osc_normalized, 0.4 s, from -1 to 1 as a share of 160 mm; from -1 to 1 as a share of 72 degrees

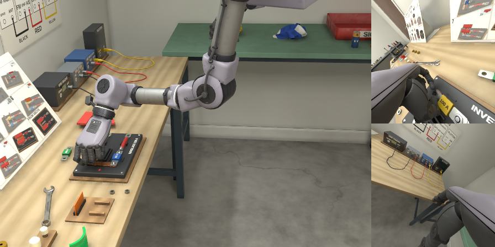R 407 -474 183, 0 0 -100, 100 0 0, 96, tips 15 -12 123, 26 105 124, 5 106 125, -16 106 122, -40 102 103. L 421 380 32, 1 -1 -100, 2 -100 1, 5, tips 16 -33 108, 22 -61 110, 5 -43 74, -11 -40 66, -27 -38 59. Base. Camera -372 1160 704, 46 -76 -46, -86 -50 -3

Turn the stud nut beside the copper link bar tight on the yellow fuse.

[0.000, 0.000, 0.000, 0.000, 0.000, 0.000, -1.00, 0.000, 0.000, 0.000, 0.000, 0.000, 0.000, 0.000, 0.000, 0.000, 0.000, 0.000, 0.000, 0.000, 0.000, 0.000, -0.003, -0.022, -0.010, 0.000, 0.001, 0.702, 0.89, 0.000, 0.000, 0.000, 0.000, 0.000, 0.000, 0.000, 0.000, 0.000, 0.000, 0.000, 0.000, 0.000, 0.000, 0.000, 0.000, 0.000, 0.000]
